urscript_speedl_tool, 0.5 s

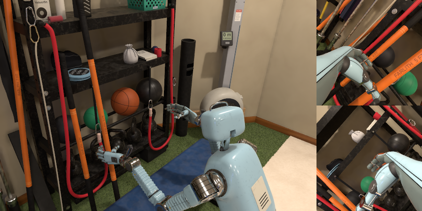R 111 812 1437, -95 0 -30, -30 -5 95, 108, tips 16 23 126, 25 155 127, 7 155 127, -11 156 122, -28 156 103. L -276 1000 1298, 0 16 99, 100 -8 1, 86, tips 16 -35 127, 25 -138 127, 6 -138 127, -11 -139 122, -28 -141 106. Camera 1660, 1 47 88, 100 -3 0

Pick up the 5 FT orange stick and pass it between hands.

speedl(in_tool([0.000, 0.000, 0.000, 0.00, 0.00, 0.00]), a=5) # right
rq_move(0) # right
set_thumb([0.000, 0.000, 0.000]) # right
set_index([0.000, 0.000, 0.000]) # right
set_middle([0.000, 0.000, 0.000]) # right
set_ring([0.000, 0.000, 0.000]) # right
set_little([0.000, 0.000, 0.000]) # right
speedl(in_tool([-0.018, -0.089, 0.090, 0.02, 0.01, 0.01]), a=5) # left
rq_move(71) # left
set_thumb([0.000, -0.011, 0.000]) # left
set_index([0.000, 0.002, 0.000]) # left
set_middle([0.000, 0.002, 0.000]) # left
set_ring([0.000, 0.000, 0.000]) # left
set_little([0.000, 0.000, 0.000]) # left
